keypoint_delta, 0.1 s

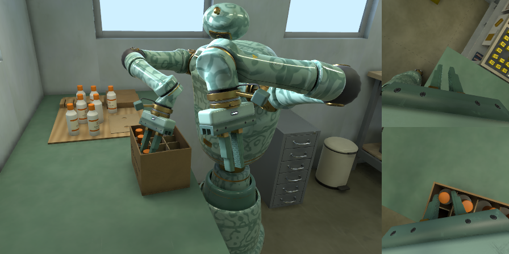R -121 471 801, -30 89 -34, -75 0 66, 30. L 102 323 511, 20 94 -29, -84 1 -54, 16. Base. Camera 617, 2 43 90, 100 -4 0

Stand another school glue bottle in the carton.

R500481499501501502501501502 L500500500 B500500500
